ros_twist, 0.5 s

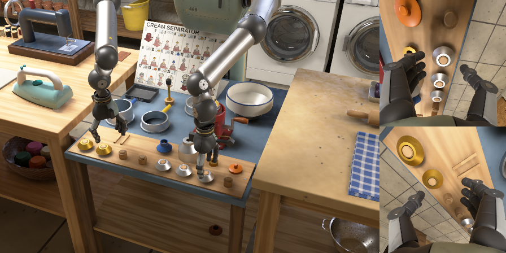R 670 -184 80, -3 1 -100, -87 49 3, 77, tips 0 -48 145, 23 45 146, 0 47 147, -23 46 146. L 688 203 60, -3 1 -100, 100 6 -3, 71, tips 0 45 144, 23 -43 147, 0 -44 146, -23 -43 146. Base. Camera 1735 573 1010, -76 -31 -58, -37 93 -1

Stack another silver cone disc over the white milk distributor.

right_twist: {linear: {x: 0.030, y: -0.040, z: -0.032}, angular: {x: 0.00, y: 0.00, z: 0.12}}
right_gripper: {position: 0.077}
right_thumb: {thumb_x: 0.000, thumb_y: 0.000, thumb_z: 0.000}
right_index: {index_x: 0.000, index_y: 0.000, index_z: 0.000}
right_middle: {middle_x: 0.000, middle_y: 0.000, middle_z: 0.000}
right_ring: {ring_x: 0.000, ring_y: 0.000, ring_z: 0.000}
left_twist: {linear: {x: 0.000, y: 0.000, z: 0.000}, angular: {x: 0.00, y: 0.00, z: 0.00}}
left_gripper: {position: 0.071}
left_thumb: {thumb_x: 0.000, thumb_y: 0.000, thumb_z: 0.000}
left_index: {index_x: 0.000, index_y: 0.000, index_z: 0.000}
left_middle: {middle_x: 0.000, middle_y: 0.000, middle_z: 0.000}
left_ring: {ring_x: 0.000, ring_y: 0.000, ring_z: 0.000}
cmd_vel: {linear: {x: 0.000, y: 0.000}, angular: {z: 0.000}}
